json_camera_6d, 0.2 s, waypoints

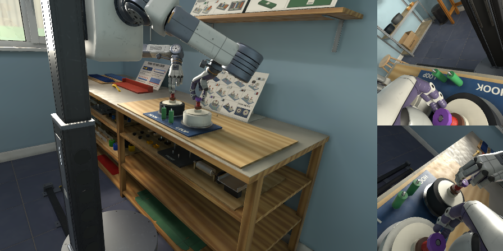R 50 -134 1138, -4 94 33, -72 -26 65, 33, tips 14 24 124, 24 72 125, 6 71 125, -10 42 56, -22 41 51. L -89 -193 1290, -5 94 34, -1 -34 94, 32, tips 16 -24 124, 23 -71 125, 7 -71 124, -10 -43 56, -22 -42 51. Base. Camera 1208, 5 -94 -33
{"right": {"position": [0.050, -0.134, 1.138], "rotation": [-0.693, 0.208, -0.690, -0.720, -0.256, 0.646], "gripper": 0.033, "thumb": [0.014, 0.024, 0.124], "index": [0.024, 0.072, 0.125], "middle": [0.006, 0.071, 0.125], "ring": [-0.010, 0.042, 0.056], "little": [-0.022, 0.041, 0.051]}, "left": {"position": [-0.089, -0.193, 1.290], "rotation": [-0.998, -0.048, -0.027, -0.009, -0.343, 0.939], "gripper": 0.032, "thumb": [0.016, -0.024, 0.124], "index": [0.023, -0.071, 0.125], "middle": [0.007, -0.071, 0.124], "ring": [-0.010, -0.043, 0.056], "little": [-0.022, -0.042, 0.051]}, "base": [0.000, 0.000, 0.000]}

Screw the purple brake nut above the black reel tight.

{"right": {"position": [0.051, -0.134, 1.139], "rotation": [-0.249, 0.306, -0.919, -0.967, -0.125, 0.220], "gripper": 0.028, "thumb": [0.015, 0.027, 0.125], "index": [0.024, 0.068, 0.125], "middle": [0.006, 0.067, 0.126], "ring": [-0.010, 0.040, 0.066], "little": [-0.021, 0.039, 0.060]}, "left": {"position": [-0.089, -0.193, 1.290], "rotation": [-0.864, 0.124, -0.487, -0.500, -0.315, 0.807], "gripper": 0.035, "thumb": [0.015, -0.022, 0.124], "index": [0.023, -0.072, 0.125], "middle": [0.007, -0.071, 0.125], "ring": [-0.010, -0.040, 0.060], "little": [-0.021, -0.039, 0.054]}, "base": [0.000, 0.000, 0.000]}
